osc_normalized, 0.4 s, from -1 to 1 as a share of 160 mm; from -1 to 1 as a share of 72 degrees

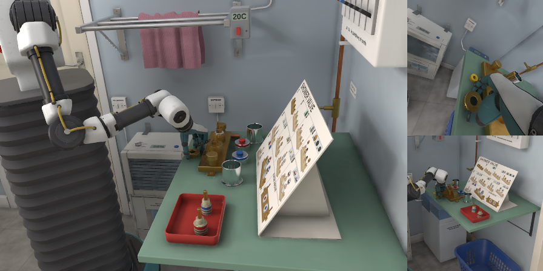R 407 -294 14, 0 0 -100, 82 57 0, 46, tips 15 15 124, 24 75 125, 6 76 125, -10 40 65, -21 39 59. Base. Camera 10 -1321 592, 36 83 -43, 90 -42 -7

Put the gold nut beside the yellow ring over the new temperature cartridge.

[-0.002, 0.000, 0.128, 0.000, 0.000, 0.007, 0.40, 0.009, 0.061, -0.011, -0.004, -0.045, -0.005, 0.000, -0.045, -0.012, 0.000, 0.000, -0.018, 0.006, 0.002, -0.018, 0.000, 0.000, 0.000]
